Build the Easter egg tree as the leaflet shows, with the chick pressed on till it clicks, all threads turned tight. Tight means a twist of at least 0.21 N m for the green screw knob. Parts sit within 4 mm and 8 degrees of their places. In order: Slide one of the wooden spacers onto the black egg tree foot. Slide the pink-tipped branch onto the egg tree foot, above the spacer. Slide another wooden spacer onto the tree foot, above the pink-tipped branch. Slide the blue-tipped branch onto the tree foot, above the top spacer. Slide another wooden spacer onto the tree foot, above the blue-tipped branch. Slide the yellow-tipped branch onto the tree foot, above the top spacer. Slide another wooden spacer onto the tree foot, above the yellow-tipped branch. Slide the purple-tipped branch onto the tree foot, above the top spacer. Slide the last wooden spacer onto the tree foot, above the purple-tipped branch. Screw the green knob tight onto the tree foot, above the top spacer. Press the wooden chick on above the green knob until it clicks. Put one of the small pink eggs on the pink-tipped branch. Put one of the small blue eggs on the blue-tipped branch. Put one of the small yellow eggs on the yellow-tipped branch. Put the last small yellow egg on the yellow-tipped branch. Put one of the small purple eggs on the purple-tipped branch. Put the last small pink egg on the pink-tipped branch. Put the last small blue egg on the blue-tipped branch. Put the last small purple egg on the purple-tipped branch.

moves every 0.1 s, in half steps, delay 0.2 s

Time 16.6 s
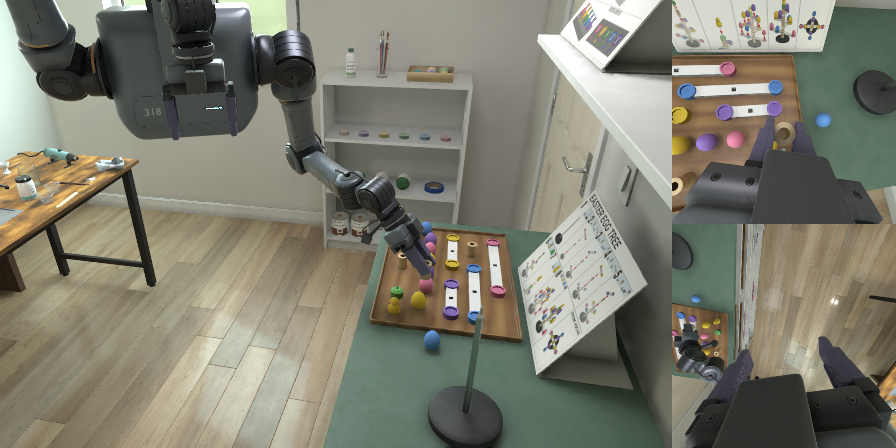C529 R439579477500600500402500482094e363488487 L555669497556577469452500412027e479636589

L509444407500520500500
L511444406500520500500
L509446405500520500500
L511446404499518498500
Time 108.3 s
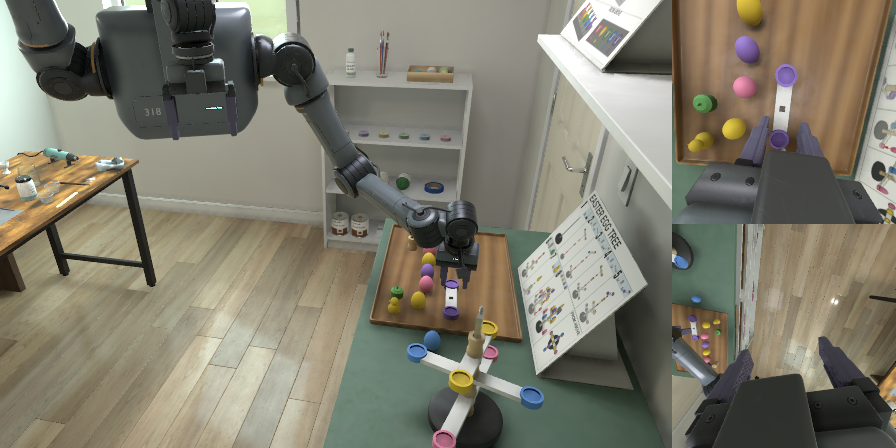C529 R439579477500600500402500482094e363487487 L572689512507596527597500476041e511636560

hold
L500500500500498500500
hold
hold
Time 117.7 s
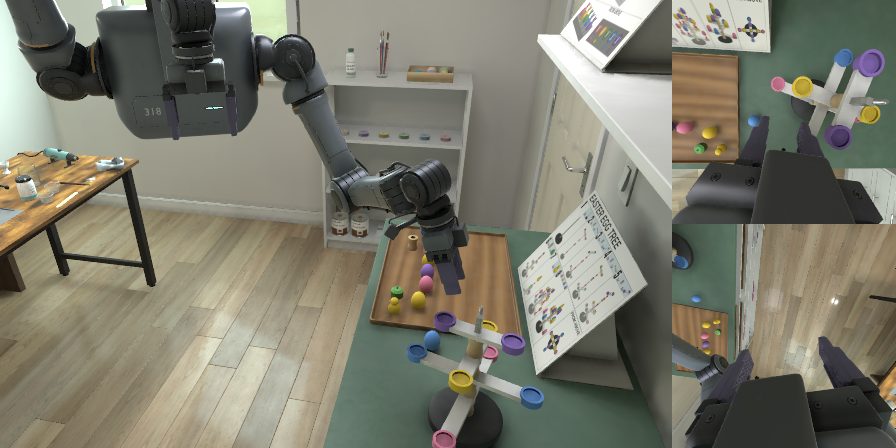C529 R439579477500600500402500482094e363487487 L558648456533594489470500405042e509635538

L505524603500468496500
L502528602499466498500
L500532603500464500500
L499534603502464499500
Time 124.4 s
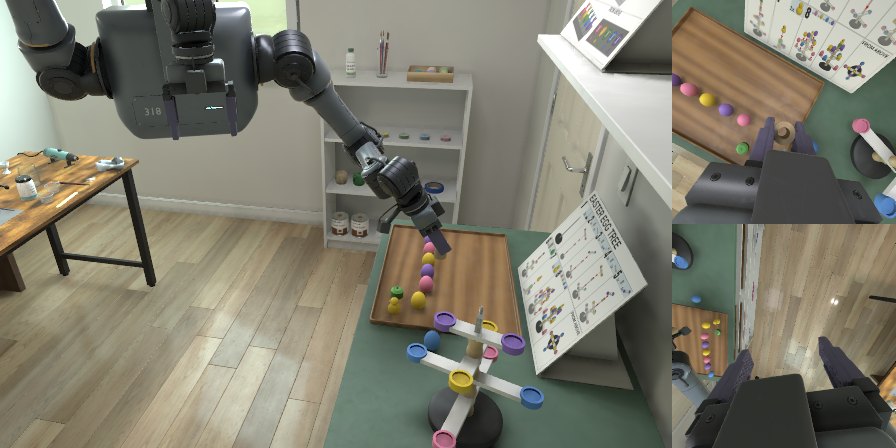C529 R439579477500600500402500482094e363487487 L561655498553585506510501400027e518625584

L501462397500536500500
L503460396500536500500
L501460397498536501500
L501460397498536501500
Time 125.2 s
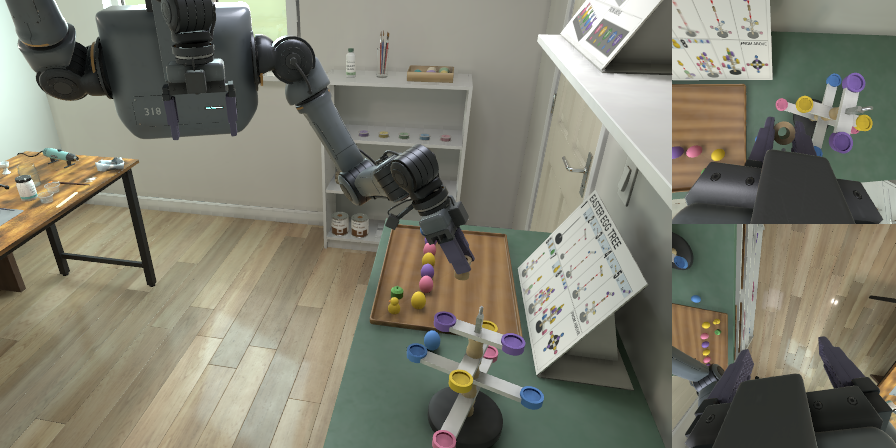C529 R439579477500600500402500482094e363487487 L562637449547585476454500411027e514633539

L501466406498532501500
L500472415498530501500
L500482432498524501500
L500490451499518498500
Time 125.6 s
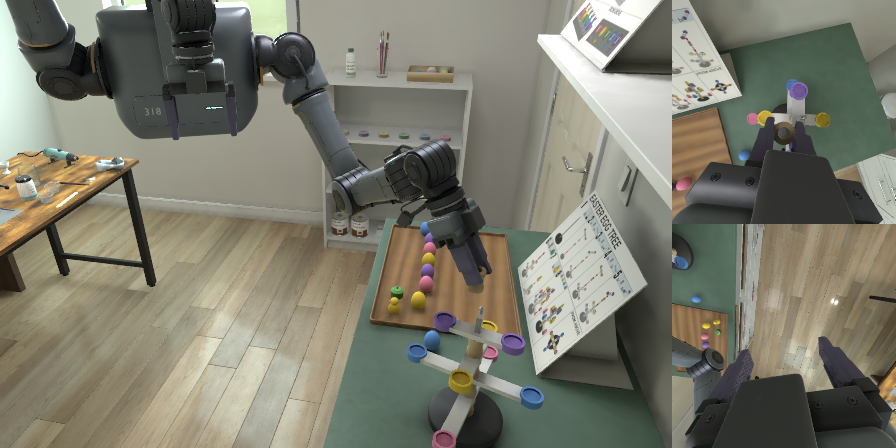C529 R439579477500600500402500482094e363487487 L562629428539585465433500426027e509628519

L500500472499510498500
L499504487500504500500
L500502496
hold
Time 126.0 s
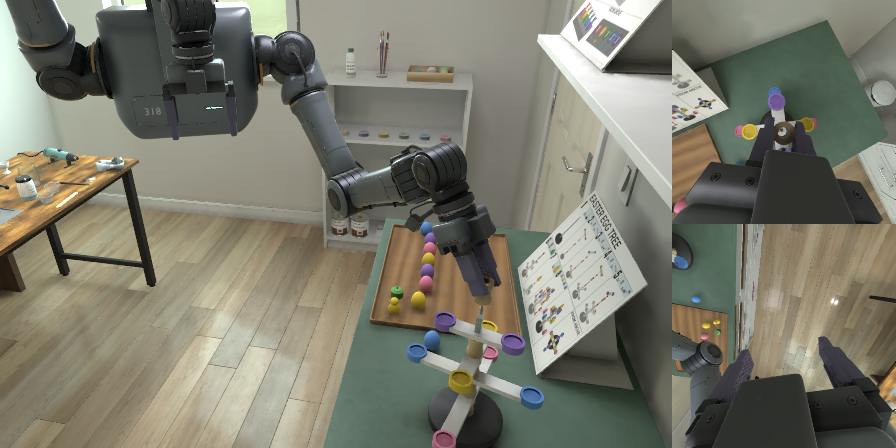C529 R439579477500600500402500482094e363487487 L562628420536585461427500432027e508626513

hold
L501504502
L501508502
L499516503
L499524503
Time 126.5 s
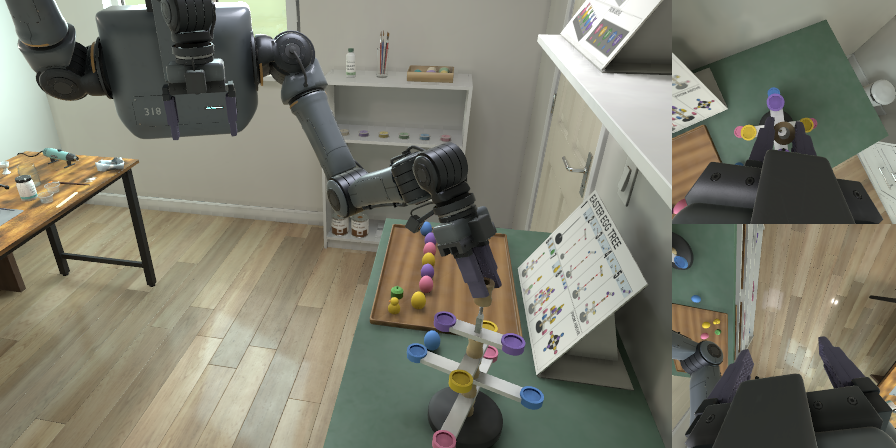C529 R439579477500600500402500482094e363487487 L562629420536585461427500432027e508626513

L499530503
L501530502
L501524502
L500518500
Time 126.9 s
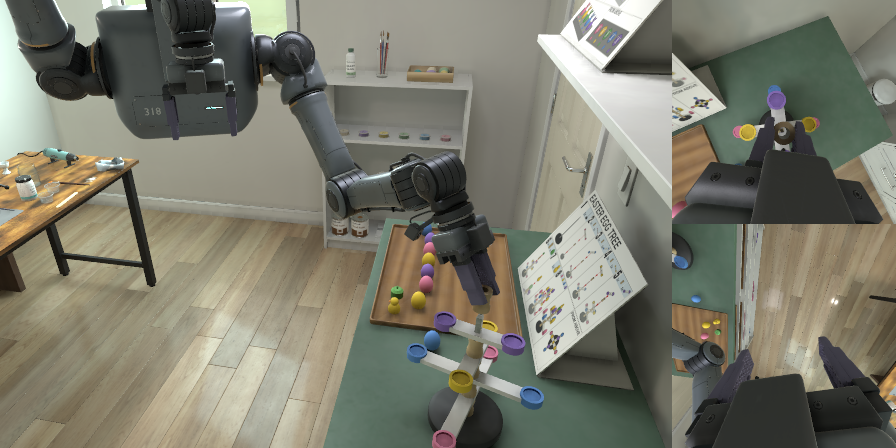C529 R439579477500600500402500482094e363487487 L562634421536585461427500432027e507628515

L499518498
L500524500
L500526500
L500528500
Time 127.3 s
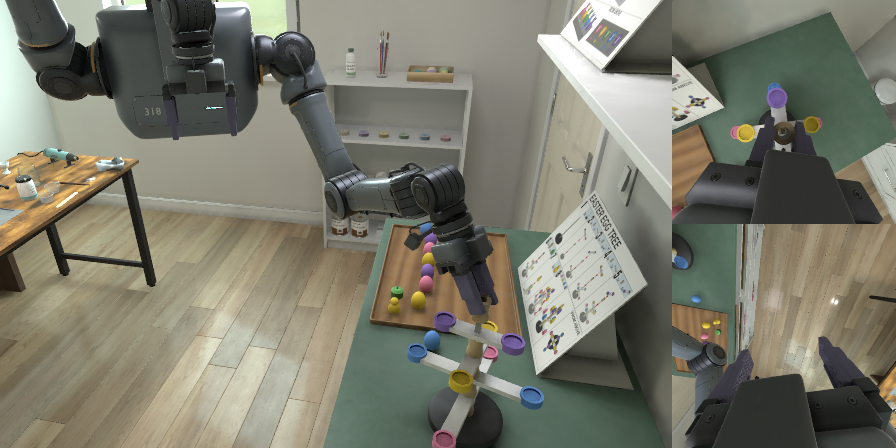C529 R439579477500600500402500482094e363487487 L562639421536585462427500432027e506629517

L500522500
L500514500500500500514
L500506500
hold
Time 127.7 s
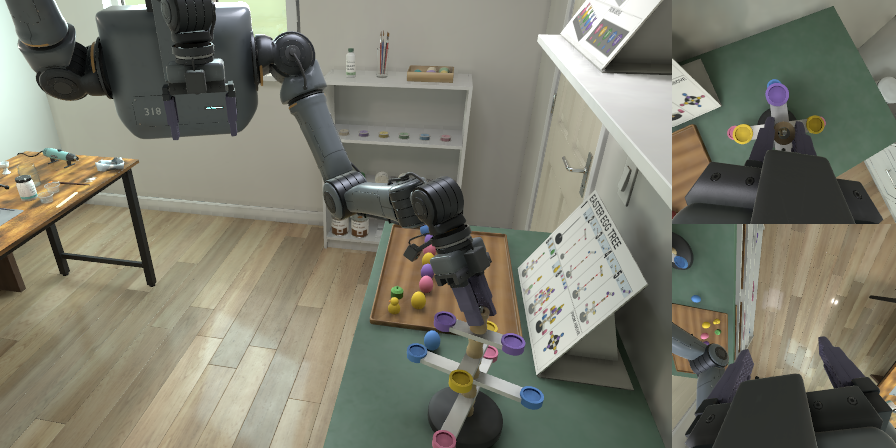C529 R439579477500600500402500482094e363487487 L562644421536585461427500432027e506630518

hold
hold
hold
hold
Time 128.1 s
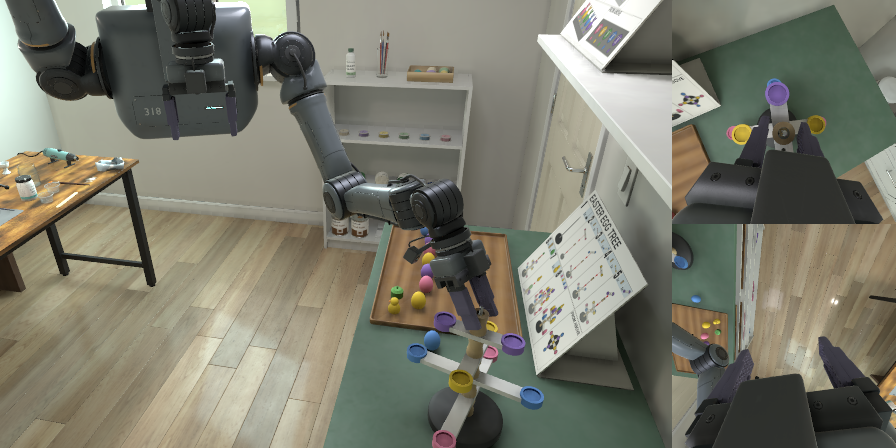C529 R439579477500600500402500482094e363487487 L562645421536585462427500432041e506630518

hold
L499494503
L494486507
L487474516
L478466526500500500505
L470466539
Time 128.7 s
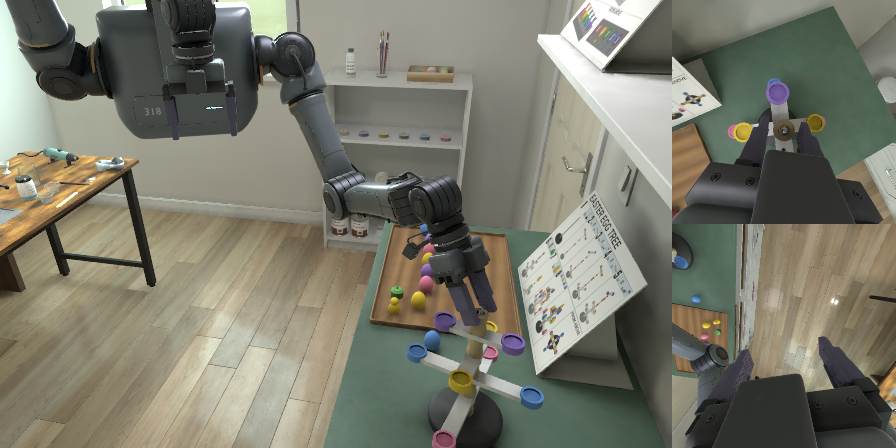C529 R439579477500600500402500482094e363487487 L561641423536585461427500432041e505631519

L463474550
L456486564
L451494574
L450500572
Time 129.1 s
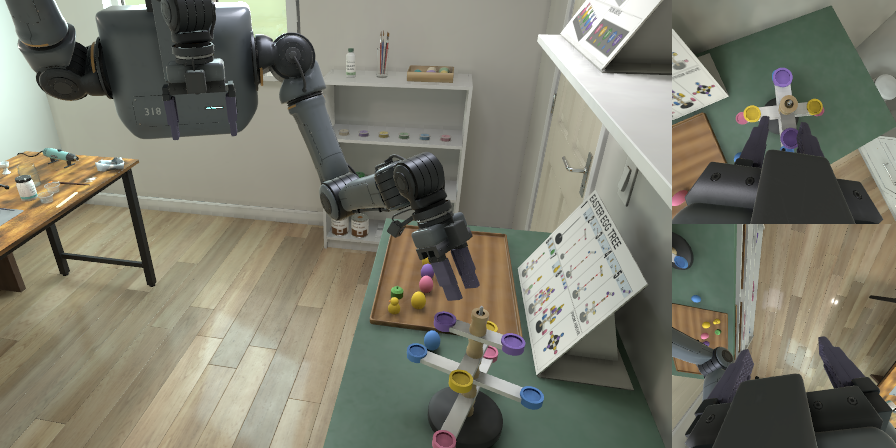C529 R439579477500600500402500482094e363487487 L553635434536585461427500432046e502635527

L457502566
L467500553
L473500540
L482502526
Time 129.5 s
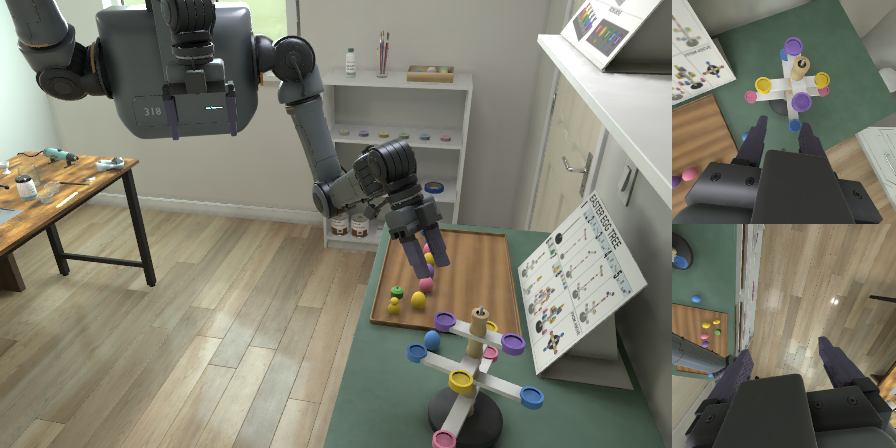C529 R439579477500600500402500482094e363487487 L543635448536585461427500432046e497640539

L489502517e485506510
Le488504502
L498500501
L500500500
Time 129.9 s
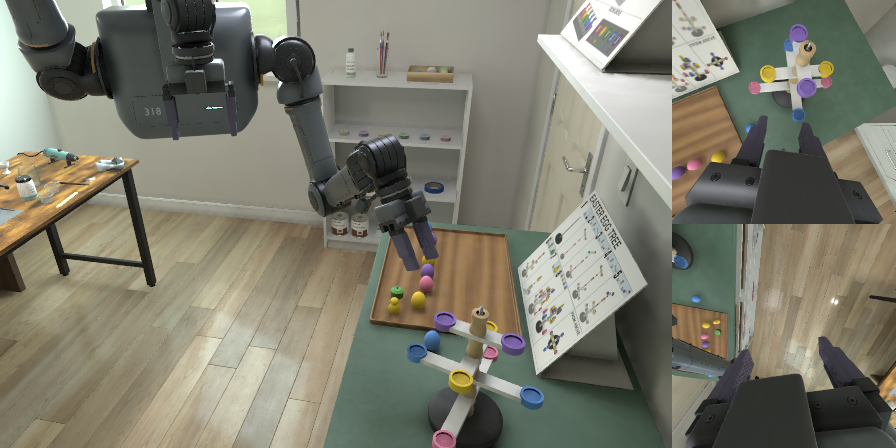C529 R439579477500600500402500482094e363487487 L541635452536585461427500432046e495641543

hold
hold
R500490500e500492500 L500490500e500492500
R500474500e500476500 L500474500e500476500
R500460500e499462503 L502460499e500462500
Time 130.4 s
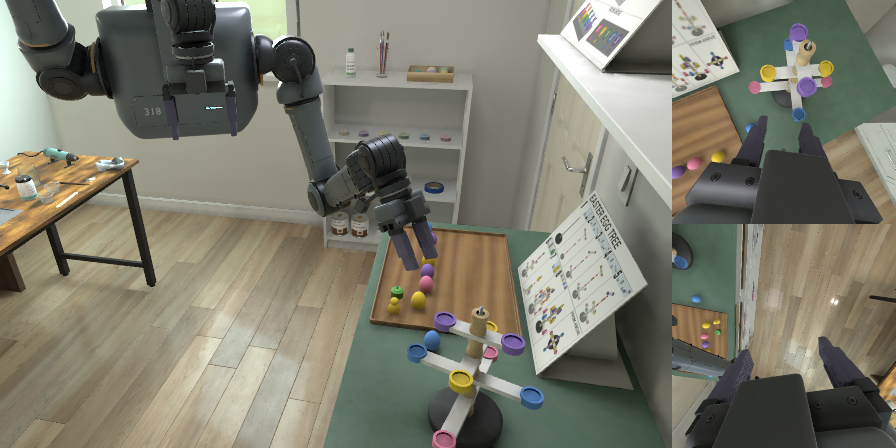C529 R439579477500600500402500482094e363487487 L541635452536585462427500432046e495640542

R500452500e499456503 L500452500e501458497
R500450500e498456505 L500450500e502458495
R500456500e499458503 L499454498e501460497
R500460500e500460500 L500460500e500460500
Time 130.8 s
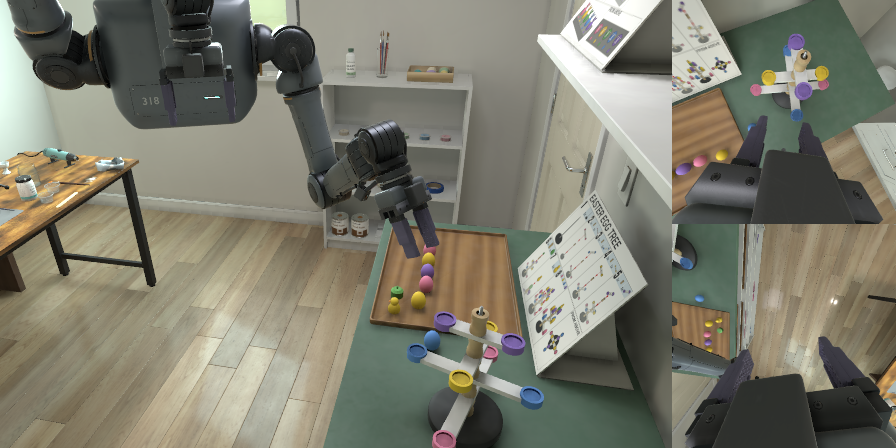C529 R439569477500600500402500482094e363477488 L541626452536585461427500432046e495632542

R500462500e501462497 L500464500e499460503
R500470500e502464495 L500472500e497462508
R500486500e504476494 L500486500e497474508
Le498492505
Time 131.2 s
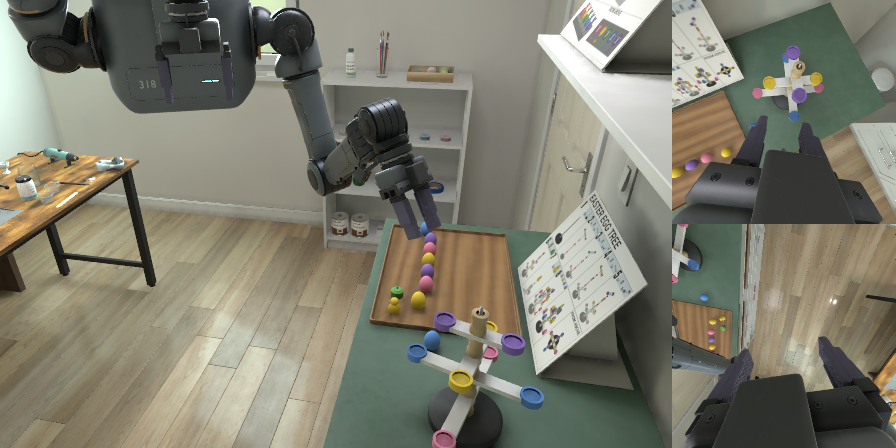C529 R439560477500600500402500482094e363469488 L541617452536585461427500432046e495623542

hold
hold
hold
hold
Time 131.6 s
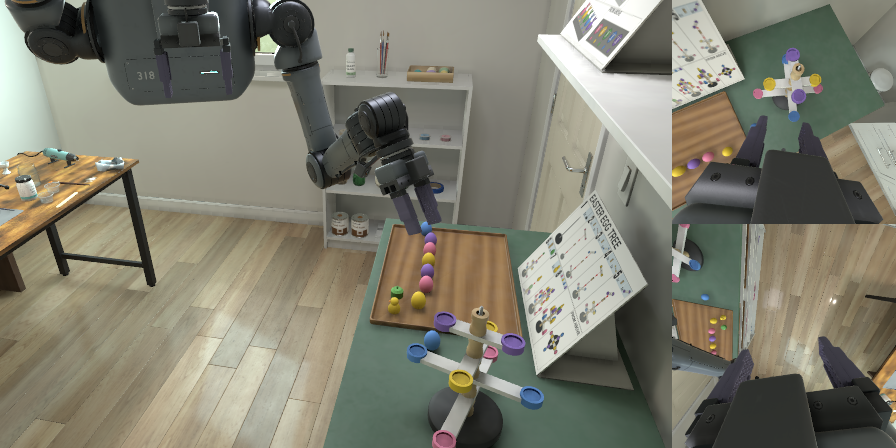C529 R439560477500600500402500482094e363468487 L541616452536585462427500432046e495622543

B503498506
B510493518
B518487532
B526482545
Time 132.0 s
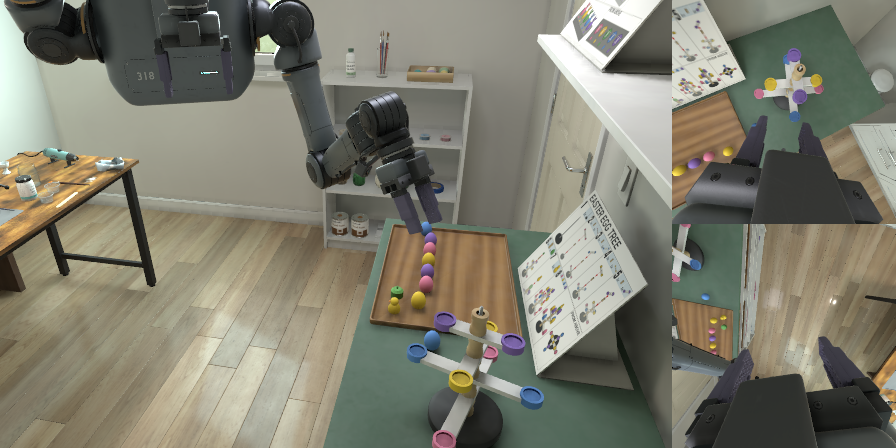C529 R440559477500600500402500481094e363468487 L542616453537585462428500431046e494622543

B532478555
B537476563
B540474569
B541474572
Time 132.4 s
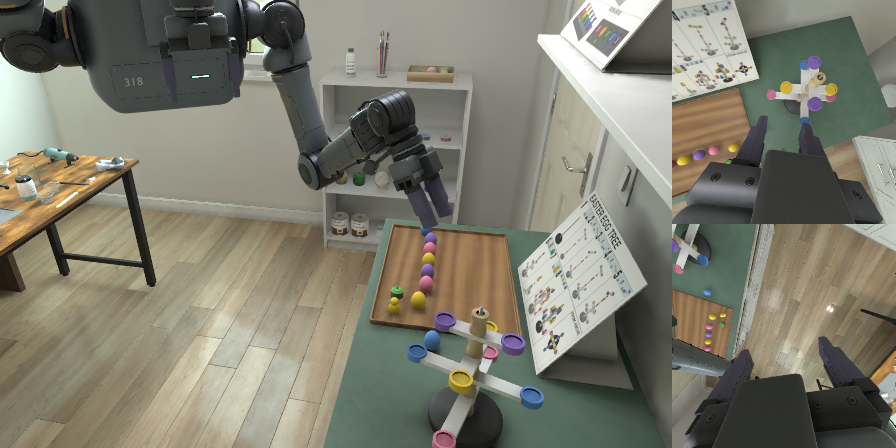C529 R446559466500600500407500464094e369468462 L550616461542585469440500420046e488622541

B540474570
L500498500500500500500 B538475566
L500500500 B534478559
B528482550
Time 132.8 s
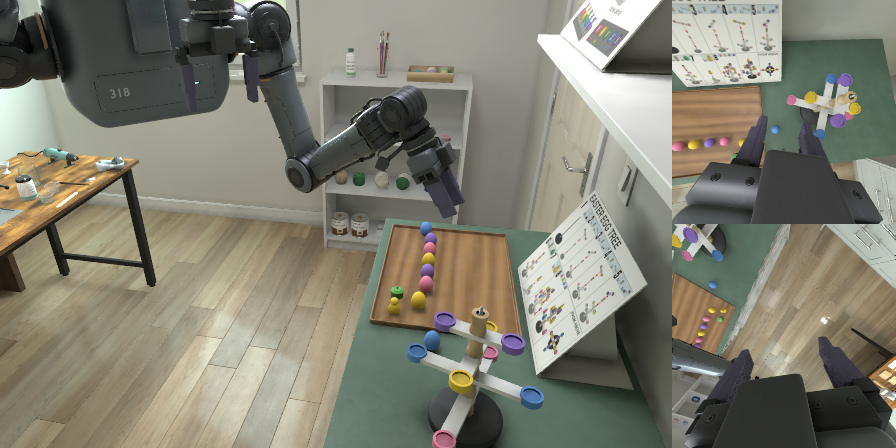C529 R455559457500600500415500447094e379468441 L558616471548585477457500410046e483622538

B521486538
B513491525
B505496511
hold
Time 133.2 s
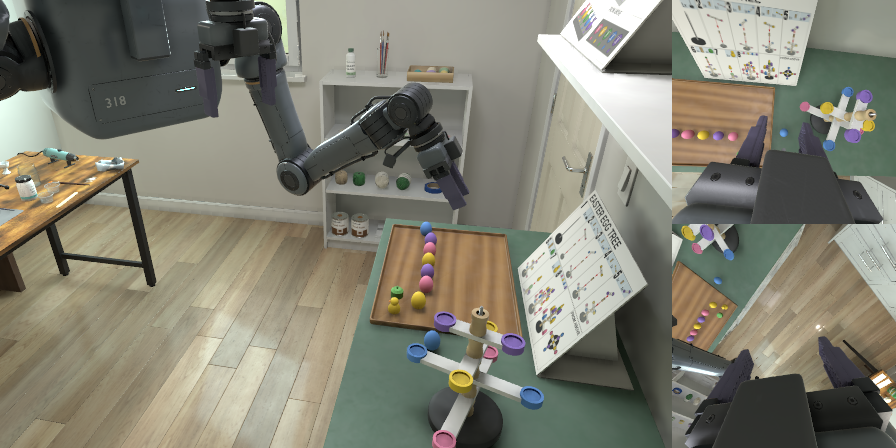C529 R463559451500600500424500435094e392468421 L563616480550585484471500404046e478622535

hold
hold
hold
L497512508501498502500
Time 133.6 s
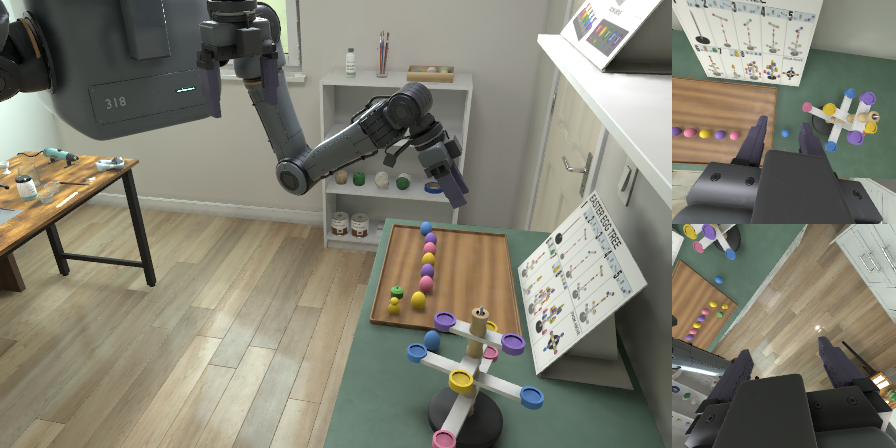C529 R463559451500600500424500435094e392468421 L563616481551585485471500404046e478622535

L489526517502496506500
L482548531502492512500
L475566542504486516500
L470580550505484519500
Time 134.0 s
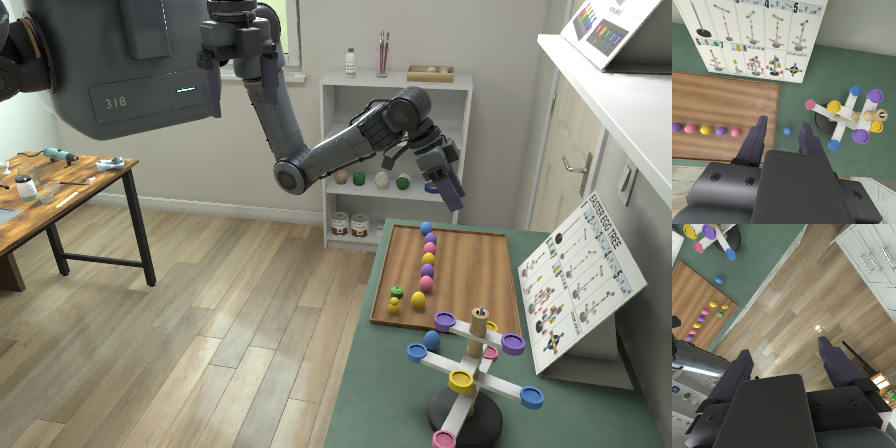C529 R463559451500600500424500435094e392468421 L561622485547587487474500403046e474622537

L470586550504486522500
L468588546504486522500
L468588546504484522500
L469588548502482523500
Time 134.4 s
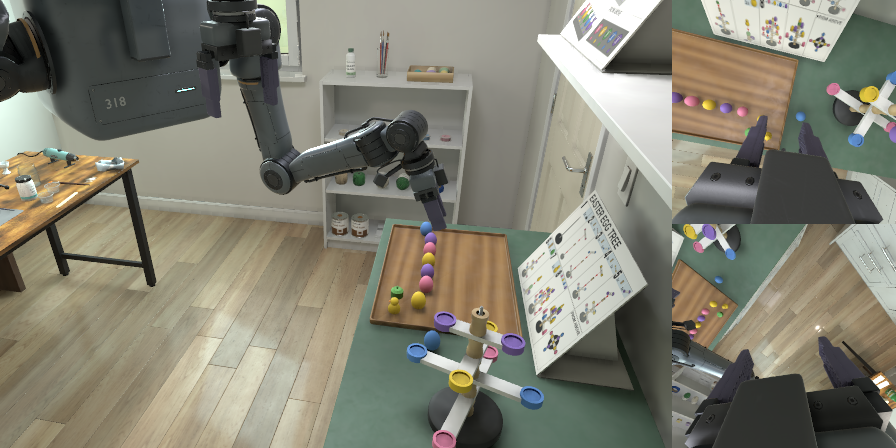C529 R463559451500600500424500435094e392468421 L554640496533594495486500401046e465624541

L468586544501482521500
L468586544501482521500
L466586547501480519500
L465584543498478518500
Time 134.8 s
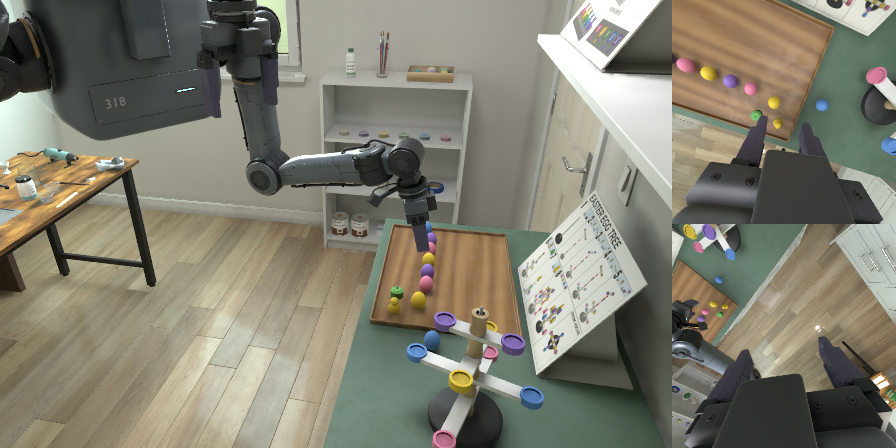C529 R463559451500600500424500435094e392468421 L547660506517598500500500400046e456624541

L465584543497476516500
L469578537499476513500
L473568531500476511500
L479554523500480506500
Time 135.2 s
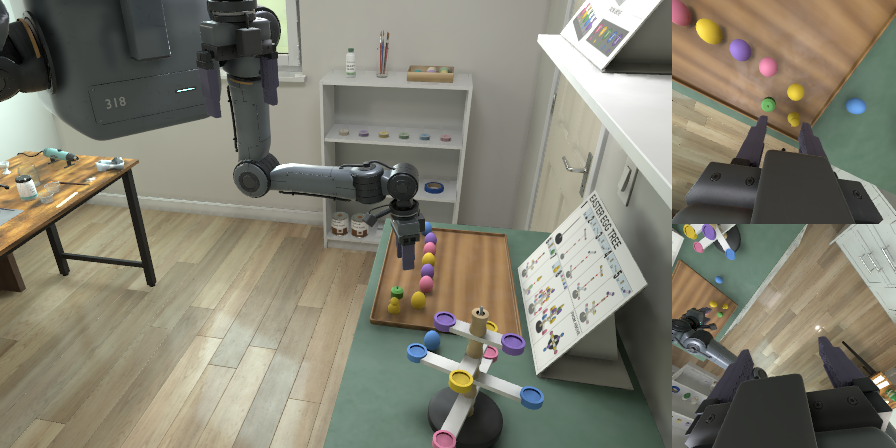C529 R463559451500600500424500435094e392468421 L540679515505600500517500402046e450625538

L483544517500484504500
L487530511500490504500
L494516507499494503500
L499506503
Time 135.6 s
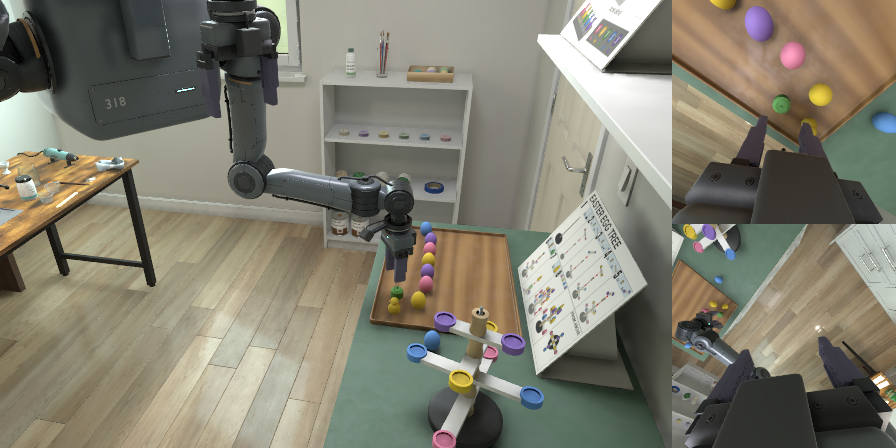C529 R463559451500600500424500435094e392468421 L536689519500600500530500404046e447624536

hold
L500500500
hold
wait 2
L503510501
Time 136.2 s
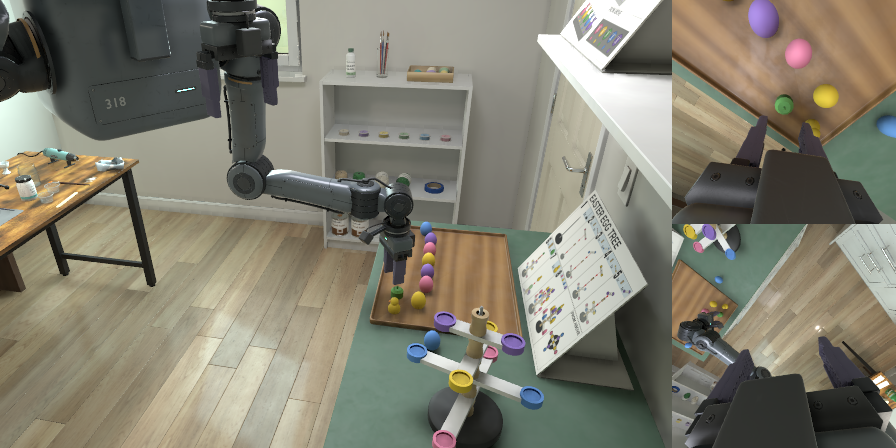C529 R463559451500600500424500435094e392468421 L535690520500600500531500405046e447624535

L506522504
L510538505
L510548505
L508550505
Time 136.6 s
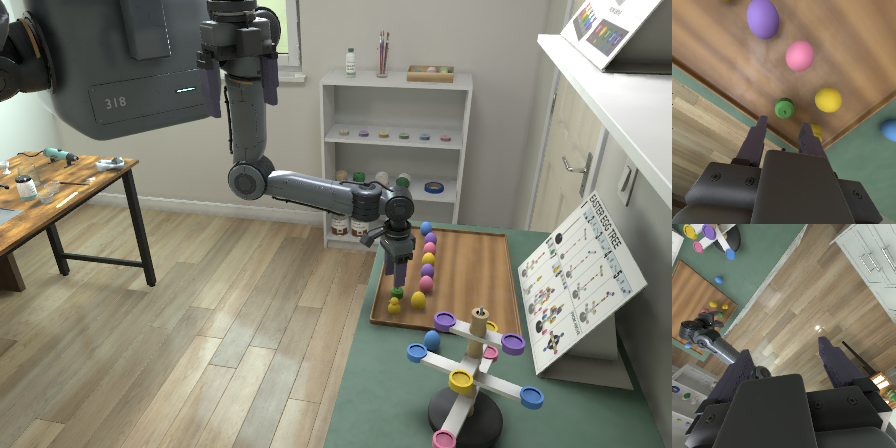C529 R463559451500600500424500435094e392468421 L537695521500600500531500405046e449625534

L508542503
L507530502
L503518501
L500508500
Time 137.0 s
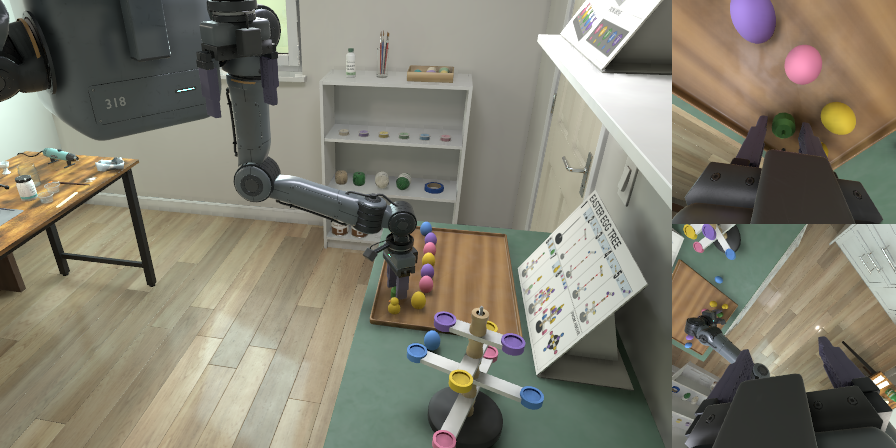C529 R463559451500600500424500435094e392468421 L538703521500600500531500405046e452625532

hold
hold
L500500500500500500471
hold
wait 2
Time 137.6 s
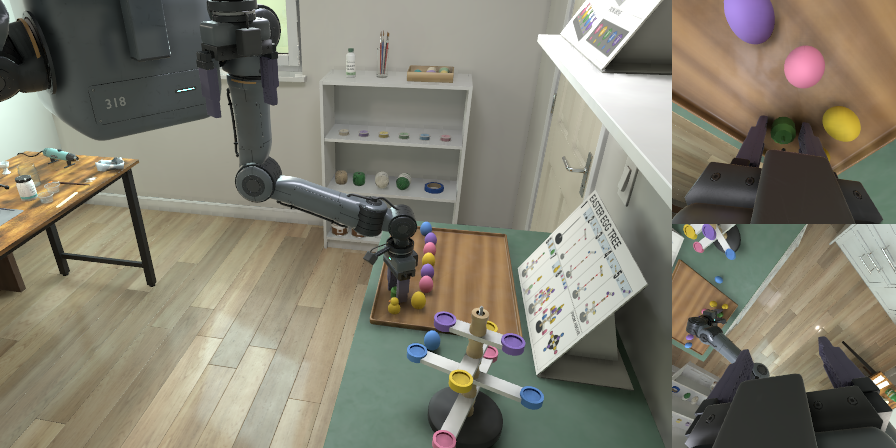C529 R463559451500600500424500435094e392468421 L538705521500600500531500405046e453625532

hold
hold
hold
hold
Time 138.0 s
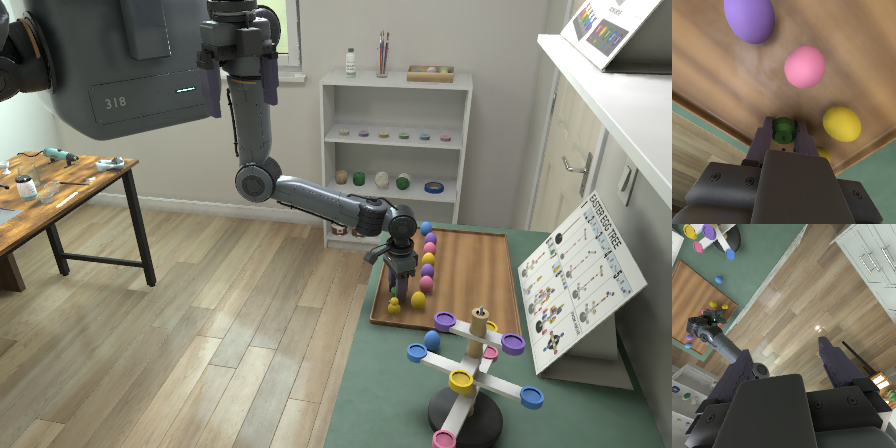C529 R463559451500600500424500435094e392468421 L539705521500600500531500405032e453625532

L500490500
L500478500
L501462497500498500500
L503448490500496500500
L506442476500490500500
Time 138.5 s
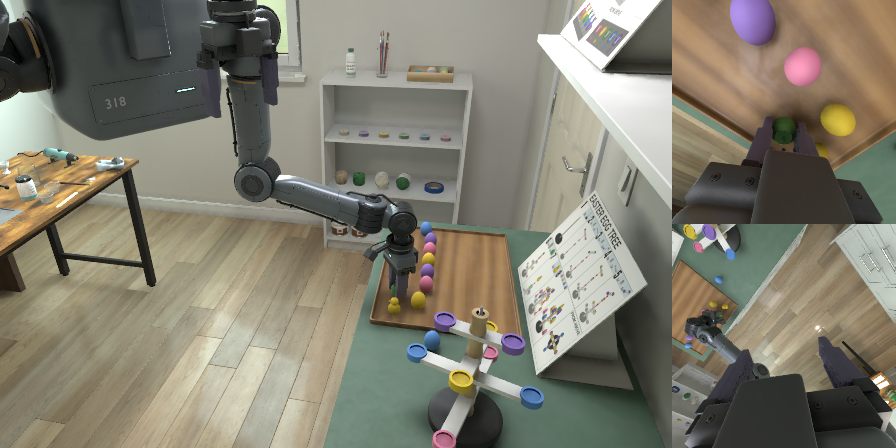C529 R463559451500600500424500435094e392468421 L539700521500600500531500405032e451625533

L510442460500482500500
L515444439500474500500
L520446424500470500500
L522448417500466500500
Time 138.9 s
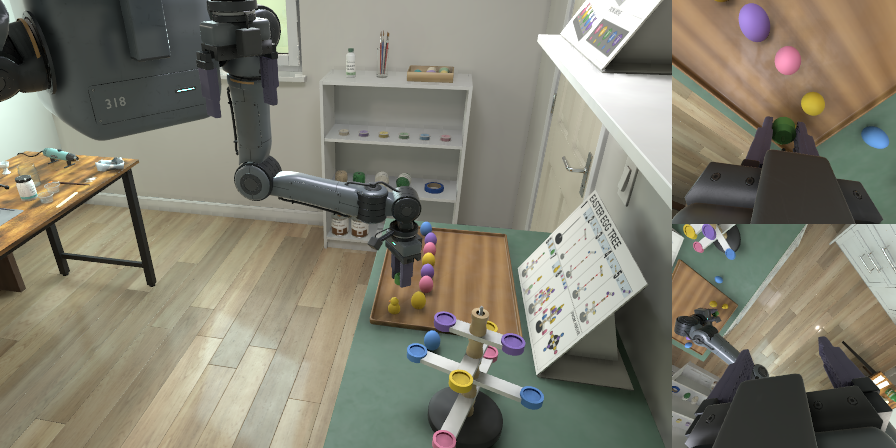C529 R463559451500600500424500435094e392468421 L541687512501600500544500410032e454625535

L522450417501466502500
L521454415498466501500
L523454414498466501500
L520456413500466500500
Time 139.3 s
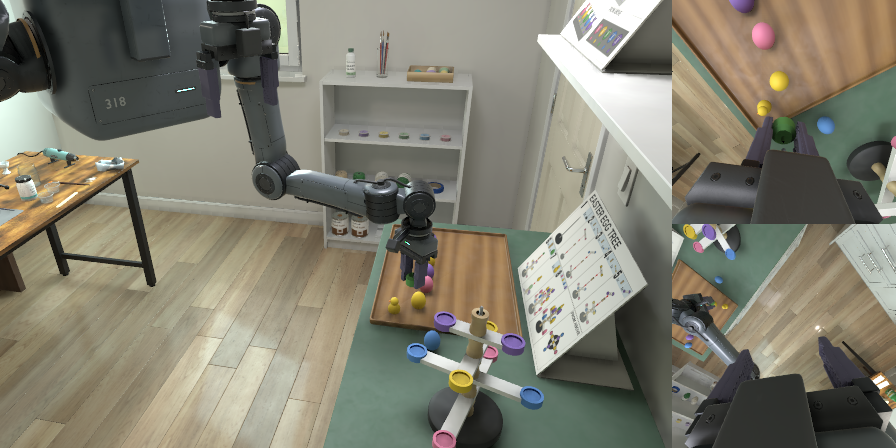C529 R463559451500600500424500435094e392468421 L546676494500600500566500425032e466624533

L523456414500464500500
L523458414498464501500
L526458415498466501500
L528456417500466500500
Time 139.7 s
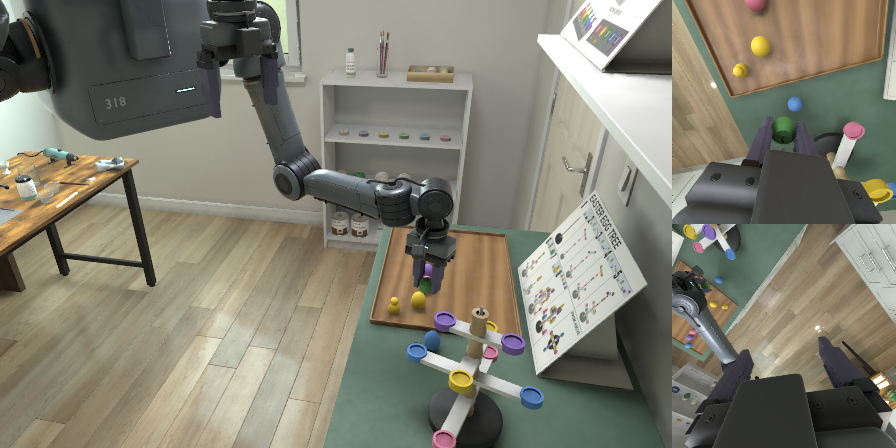C529 R463559451500600500424500435094e392468421 L550667474500600500584500445032e480621525

L528456417500466500500
L529454418499466498500
L527452419499466498500
L523450421500466500500
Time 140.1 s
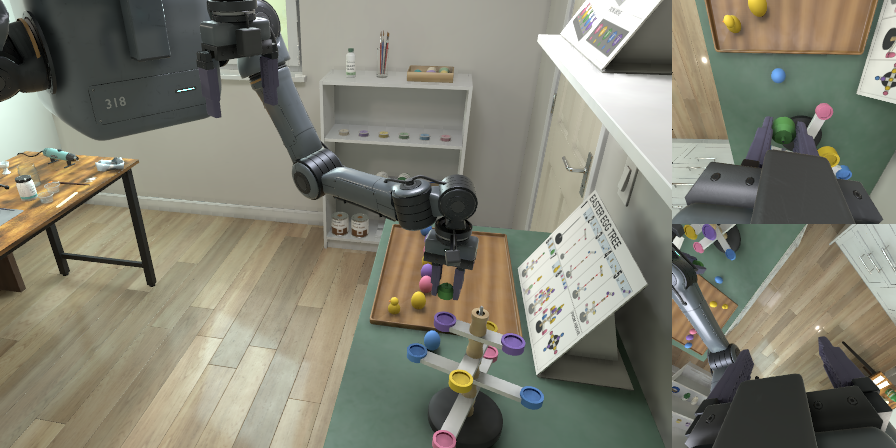C529 R463559451500600500424500435094e392468421 L557657456500600500595500469032e492613512

L517446421498466501500
L509440424498466501500
L506438425500466500500
L505444430500468500500
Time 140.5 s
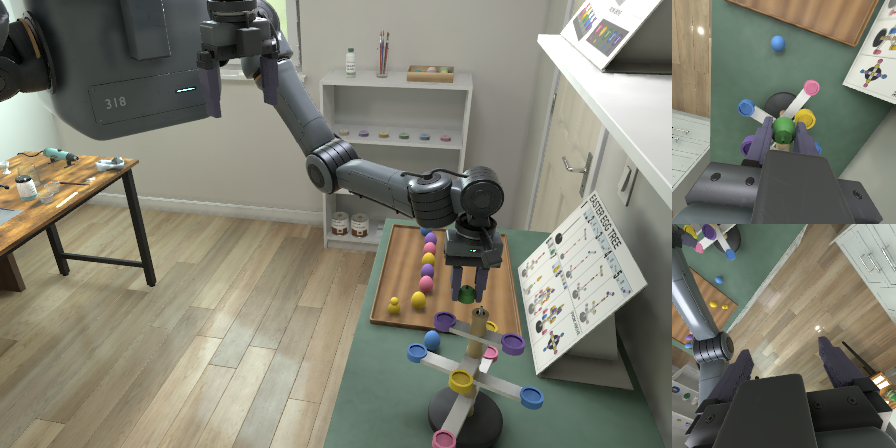C529 R463559451500600500424500435094e392468421 L560645438500600500600500496032e500602498

L502454437499472498500
L501468452499478498500
L500480466500484500500
L501490480500490500500
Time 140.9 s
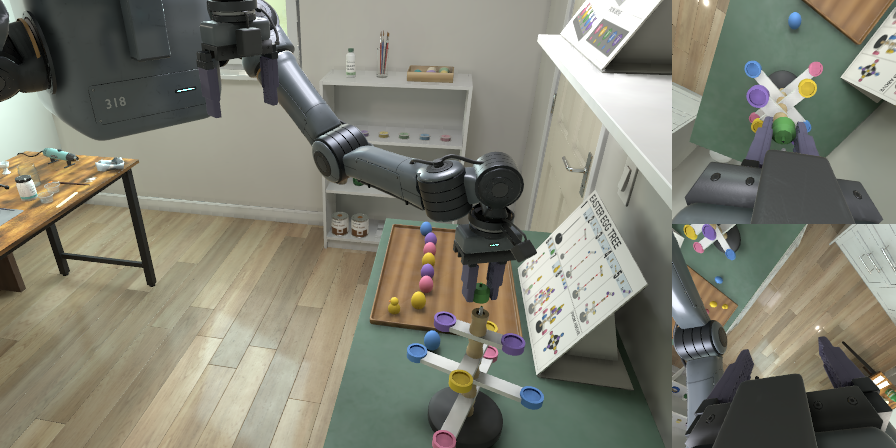C529 R463559451500600500424500435094e392468421 L561634424500600500598500517032e503591486

L500498489
hold
hold
hold
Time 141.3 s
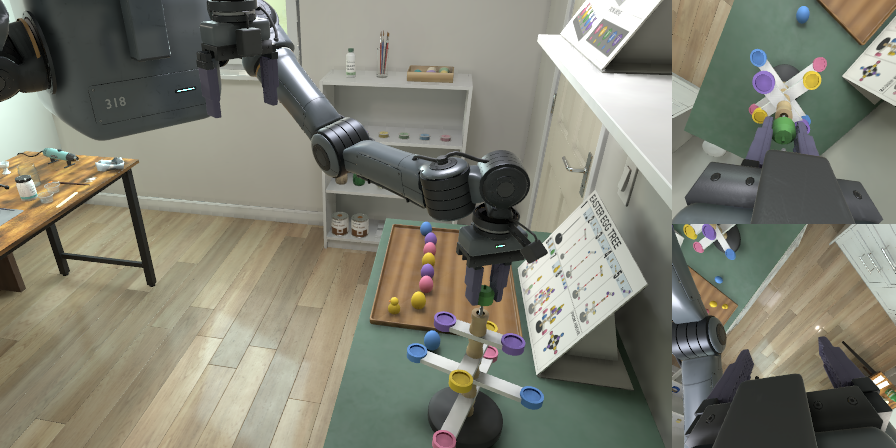C529 R463559451500600500424500435094e392468421 L561633421500600500598500522032e502588483

hold
L500500500500498500500
L500502500
L500506500
L500512500
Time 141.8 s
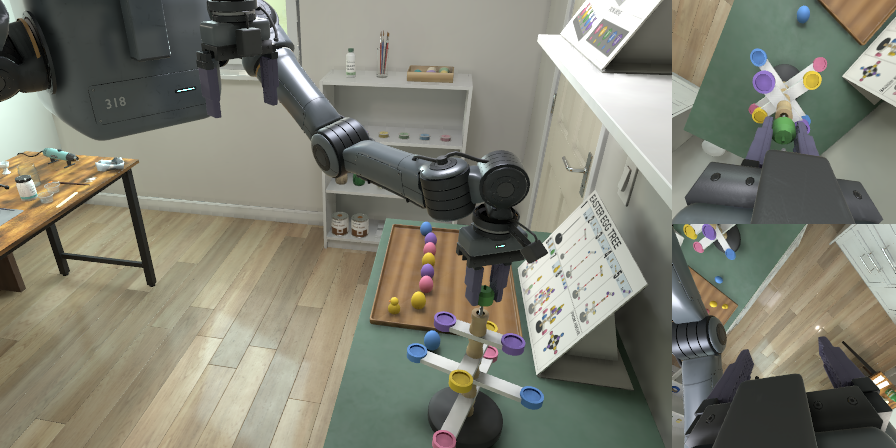C529 R463559451500600500424500435094e392468421 L561633422500600500597500523032e502588483

L501518502
L501520502
L500520500
L499516498
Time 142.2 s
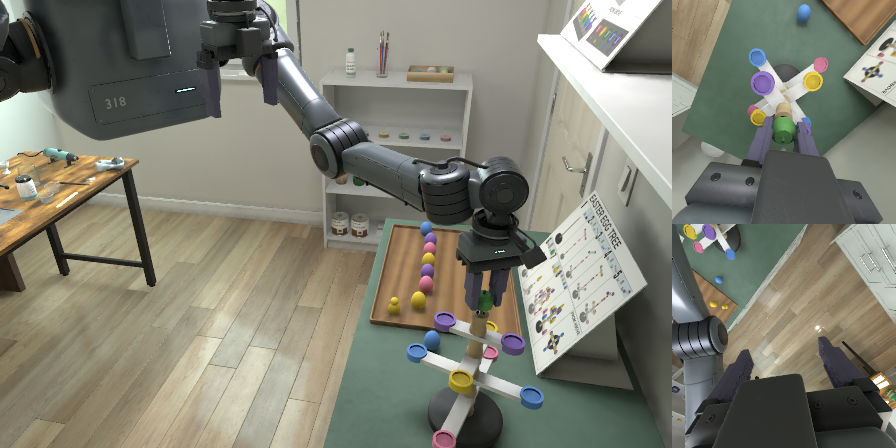C529 R463559451500600500424500435094e392468421 L561637422500600500597500523032e501588482

L500512500
L500508500500518500500
L499504498500548500500
L499504498500576500500
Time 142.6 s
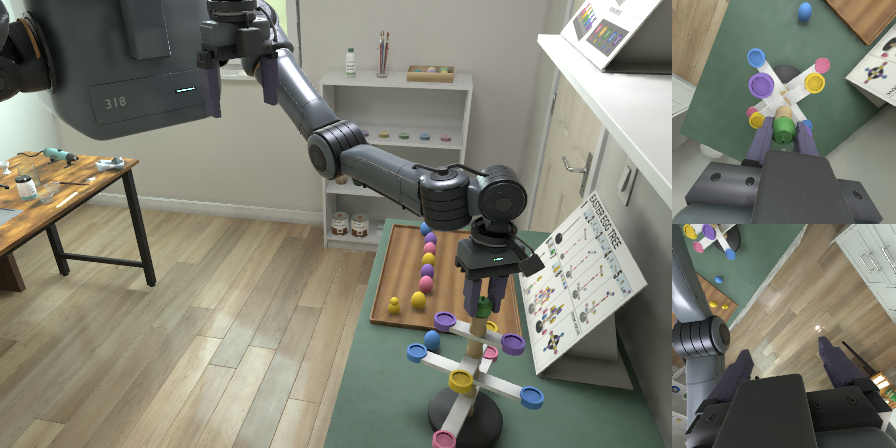C529 R463559451500600500424500435094e392468421 L561639422500600500599500517032e501589482

L499504498500596500500
L499504498500606500500
L499504498500610500500
L499504498500610500500
